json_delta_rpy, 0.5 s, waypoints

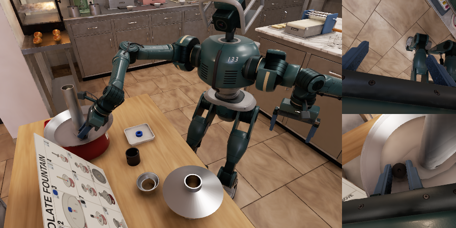R 678 -308 133, 50 -49 -71, -70 -71 0, 27. L 279 359 151, 0 0 -100, 0 -100 0, 110. Base. Camera 1003 349 668, -66 -47 -58, -56 83 -2

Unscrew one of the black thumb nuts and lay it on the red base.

{"right": {"position": {"x": -0.1, "y": 0.0, "z": 16.9}, "grip": 0.22}, "left": {"position": {"x": -0.1, "y": -0.2, "z": 0.3}}, "base": {"forward": 0.0, "left": 0.1, "turn_left": 0.0}}
